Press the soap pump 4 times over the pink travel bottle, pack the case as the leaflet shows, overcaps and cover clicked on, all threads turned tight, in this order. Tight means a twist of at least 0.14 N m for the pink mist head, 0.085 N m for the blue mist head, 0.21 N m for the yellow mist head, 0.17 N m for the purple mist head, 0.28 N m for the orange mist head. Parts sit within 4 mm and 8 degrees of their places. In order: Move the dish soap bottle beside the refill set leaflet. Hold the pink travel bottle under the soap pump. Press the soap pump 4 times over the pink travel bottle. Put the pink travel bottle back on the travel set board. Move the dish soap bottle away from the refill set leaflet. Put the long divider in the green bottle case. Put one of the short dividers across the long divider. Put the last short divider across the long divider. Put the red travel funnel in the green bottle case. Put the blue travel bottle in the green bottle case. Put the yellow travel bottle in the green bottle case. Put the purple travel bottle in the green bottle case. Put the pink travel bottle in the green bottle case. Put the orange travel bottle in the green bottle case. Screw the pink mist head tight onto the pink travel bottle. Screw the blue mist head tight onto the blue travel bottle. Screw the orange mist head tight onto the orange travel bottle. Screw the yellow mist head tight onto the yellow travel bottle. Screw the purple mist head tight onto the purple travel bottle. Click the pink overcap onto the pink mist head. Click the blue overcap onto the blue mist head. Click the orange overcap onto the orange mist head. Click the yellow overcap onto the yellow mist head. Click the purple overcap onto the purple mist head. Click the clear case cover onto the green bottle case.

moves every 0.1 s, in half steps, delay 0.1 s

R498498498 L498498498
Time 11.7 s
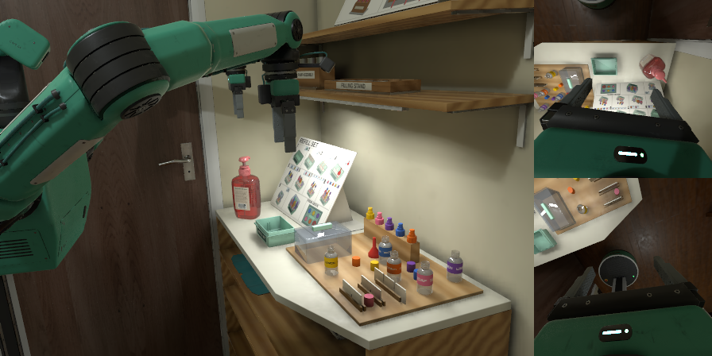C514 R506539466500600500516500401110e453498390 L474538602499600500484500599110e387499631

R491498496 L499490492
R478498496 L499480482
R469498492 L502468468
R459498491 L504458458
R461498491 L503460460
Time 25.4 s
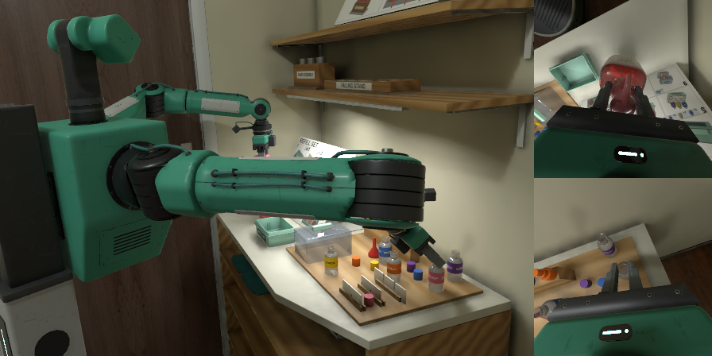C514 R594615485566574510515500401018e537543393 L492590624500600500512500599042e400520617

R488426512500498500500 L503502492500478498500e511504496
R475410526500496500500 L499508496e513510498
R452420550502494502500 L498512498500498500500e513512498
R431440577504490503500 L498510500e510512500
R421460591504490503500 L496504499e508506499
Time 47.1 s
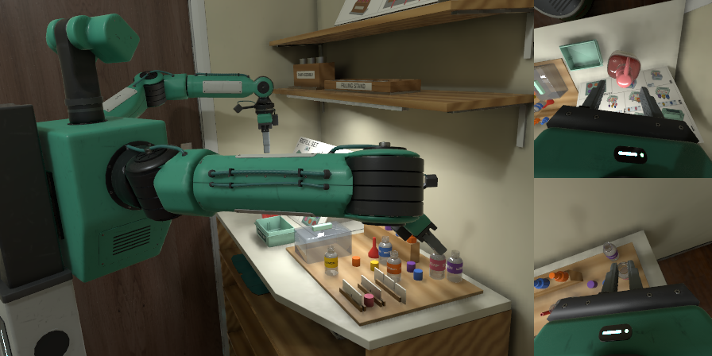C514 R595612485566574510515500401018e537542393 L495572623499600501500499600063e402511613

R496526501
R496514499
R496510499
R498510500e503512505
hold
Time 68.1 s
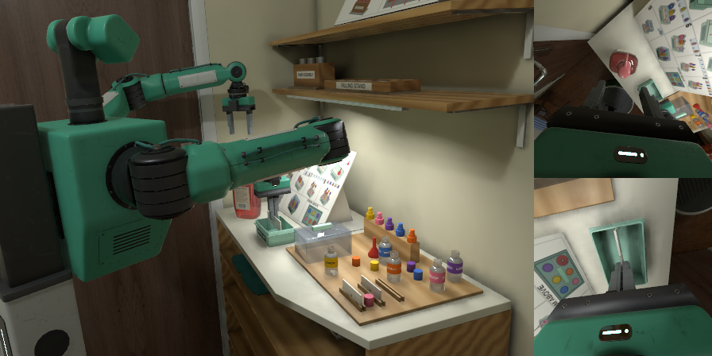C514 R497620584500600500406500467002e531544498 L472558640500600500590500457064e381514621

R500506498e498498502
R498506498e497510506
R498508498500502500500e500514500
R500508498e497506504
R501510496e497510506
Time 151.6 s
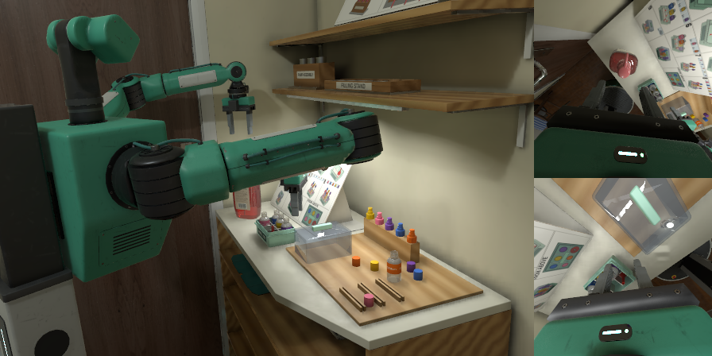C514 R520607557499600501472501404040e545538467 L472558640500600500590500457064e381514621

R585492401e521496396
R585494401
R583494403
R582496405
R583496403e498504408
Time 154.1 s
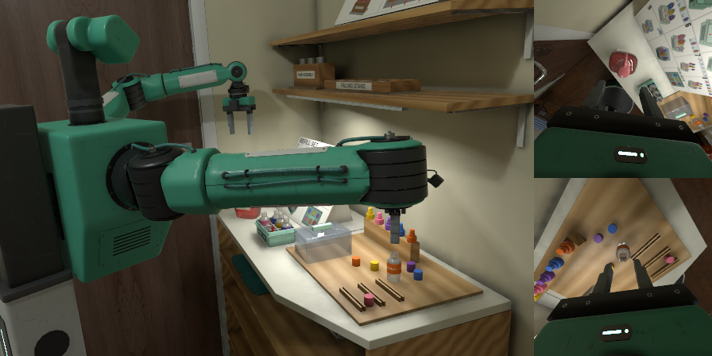C514 R572606500500600500472500404040e544541410 L472558640500600500590500457064e381514621

hold
R496514499
R496532499
R496542499
R496540499e504504513
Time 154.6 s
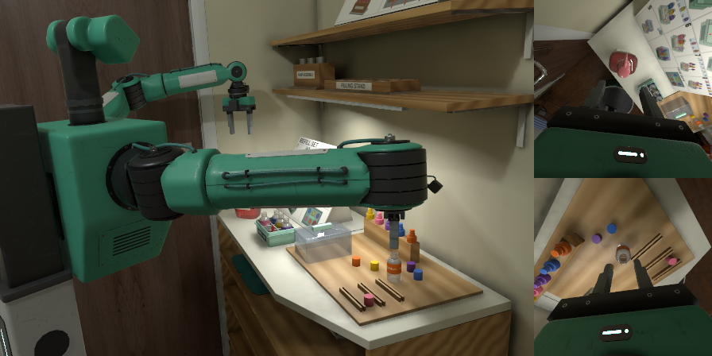C514 R571612500500600500472500404040e545543410 L472558640500600500590500457064e381514621

R496532499e504502513
R498522500e504510511
R498512500e503508507
hold
hold
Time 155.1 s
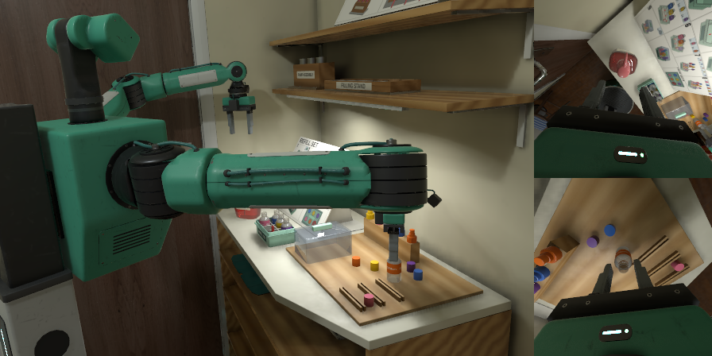C514 R571618500500600500472500404040e545544411 L472558640500600500590500457064e381514621

R498498500500500500473
hold
hold
hold
hold
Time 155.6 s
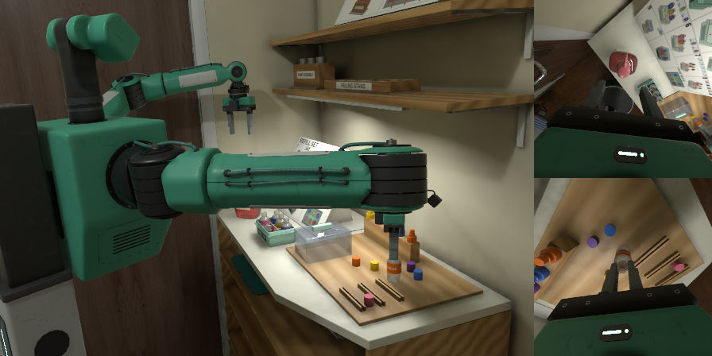C514 R571618500500600500472500404018e545544411 L472558640500600500590500457064e381514621

R498496498500500500493
R498496498500500500504
hold
hold
hold
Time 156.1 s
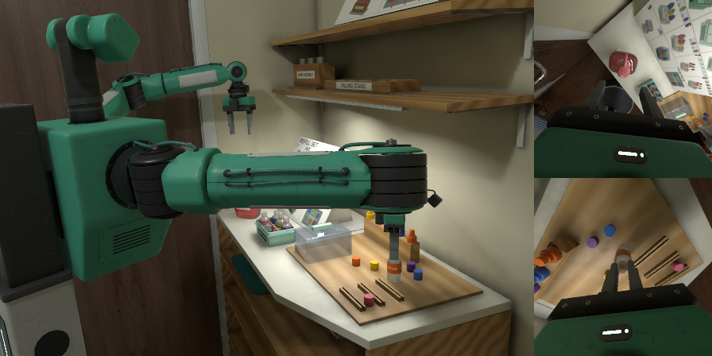C514 R571618500500600500472500404018e545544411 L472558640500600500590500457064e381514621

hold
R496478501
R493458505
R474442520
R451436538
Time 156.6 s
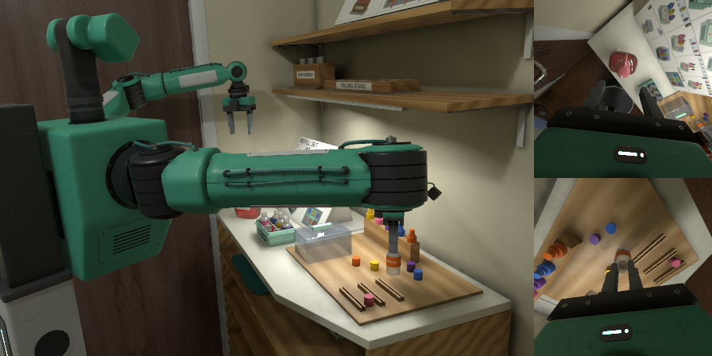C514 R569611501500600500472500404018e545542411 L472558639500600500590500457064e381514621

R427442556e509476540
R412454570e512474559
R407460575e512476569
R407460575e510480577
R407464577e507476583
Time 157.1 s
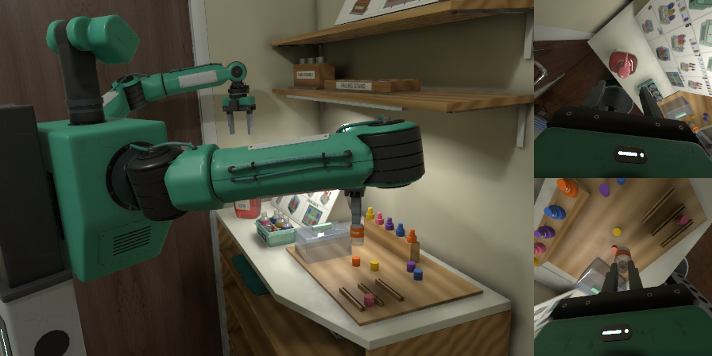C514 R546598520500600500472500404018e548535426 L472558640500600500590500457064e381514621

R409470579
R410476583
R411480586
R415486588e488486610
R419494591e482488611
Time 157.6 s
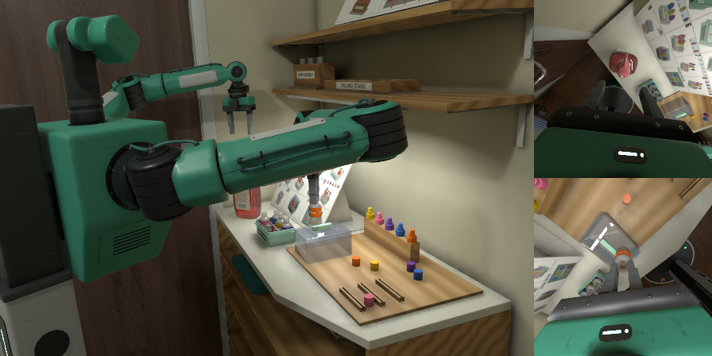C514 R522592543500600500472499404018e547530453 L472558640500600500590500457064e381514621

R420502595e475496613
R421506598e467500618
R426508596
R428510595
R434512586
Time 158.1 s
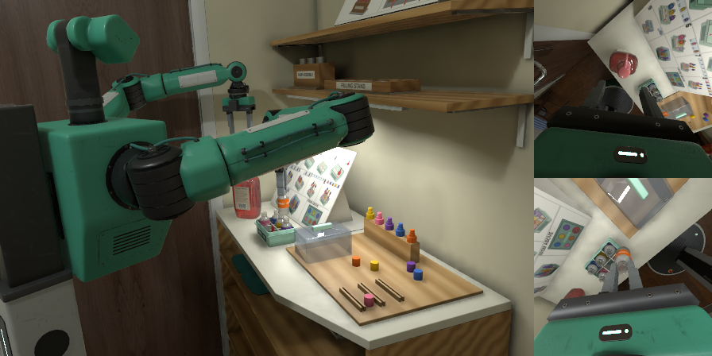C514 R501594570499600499472499404018e537530484 L472558640500600500590500457064e381514621

R444510573
R465514549
R484518523
R495512505
R498504498
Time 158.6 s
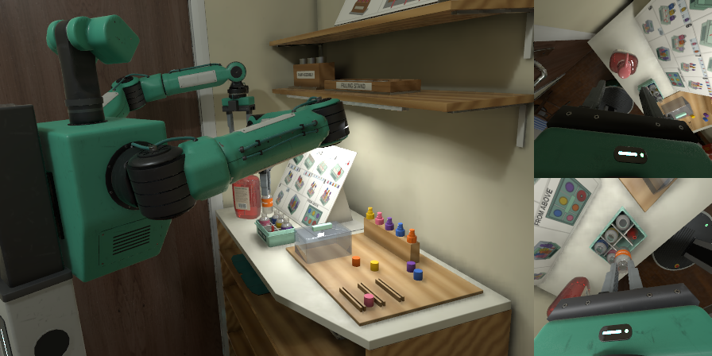C514 R492598582499600500472500404018e530533497 L472558640500600500590500457064e381514621

hold
hold
R500498498
hold
hold
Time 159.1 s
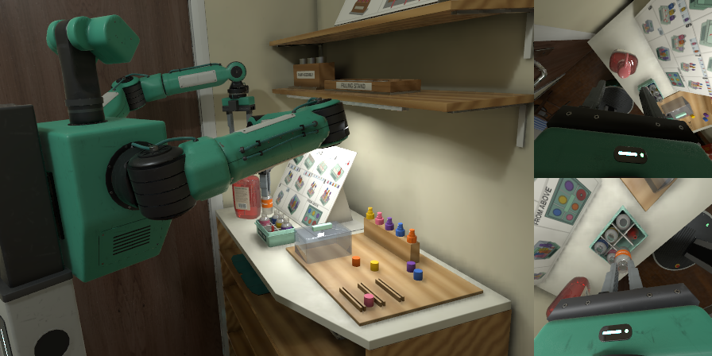C514 R492599582499600500472500404018e530533497 L472558640500600500590500457064e381514621

hold
hold
R501498496
R503498494
hold
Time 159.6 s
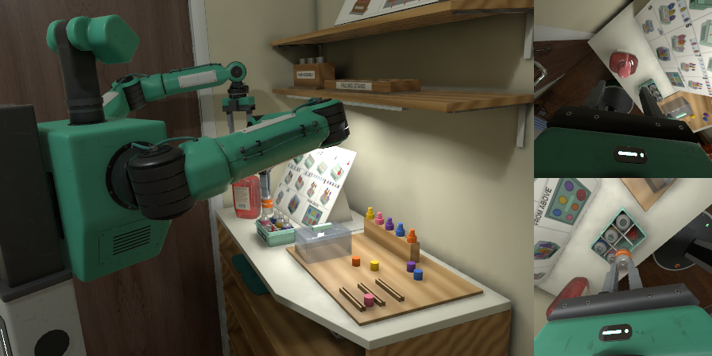C514 R492599582499600500472500404018e530533497 L472558640500600500590500457064e381514621

hold
hold
R499518496
R499536496502500500500
R499538496
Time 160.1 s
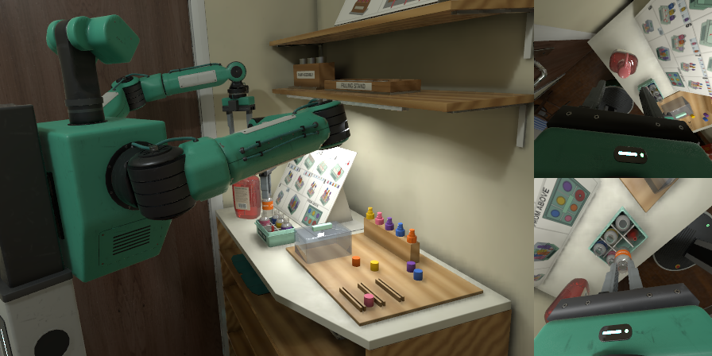C514 R492603582499600500472500404018e531535497 L472558640500600500590500457064e381514621

R499532496
R499530496
R500528498
R500530498e497516508
R498534498e497514506
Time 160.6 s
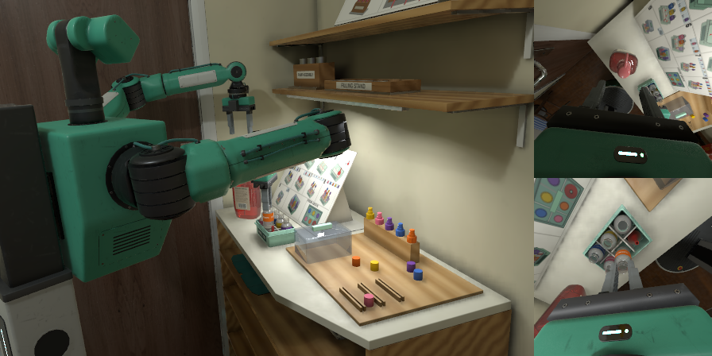C514 R492612582499600501472500404018e531540497 L472558640500600500590500457064e381514621

R498532498
R500528498
R501522496
R501516496
R500508498
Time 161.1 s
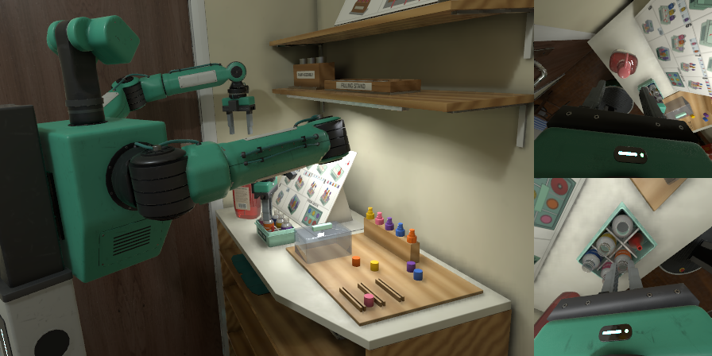C514 R492619582499600501472500404018e531543498 L472558640500600500590500457064e381514621

hold
hold
R501500496500500500512
hold
hold
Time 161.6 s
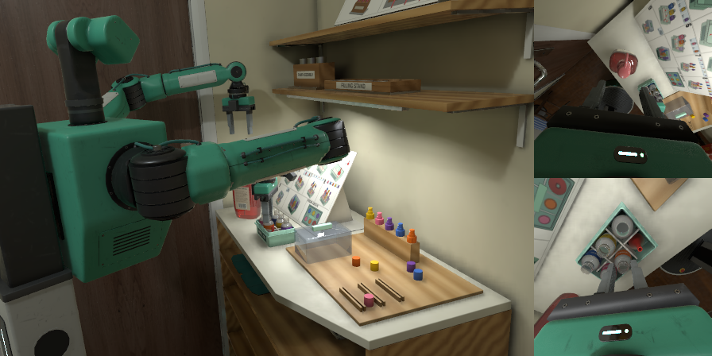C514 R492620582499600501472500404030e531543498 L472558640500600500590500457064e381514621

R498498498
R498494498
R498478498
R507464497500498500510
R534462490500488500500
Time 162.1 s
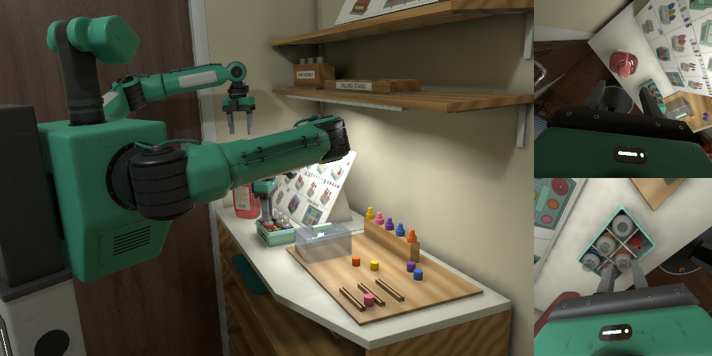C514 R492616582499600501473500404040e531541498 L472558640500600500590500457064e381514621

R565466479500474500500
R592476472500464500500
R609486469500458500500
R616490468500456500500
R616490468500458500500
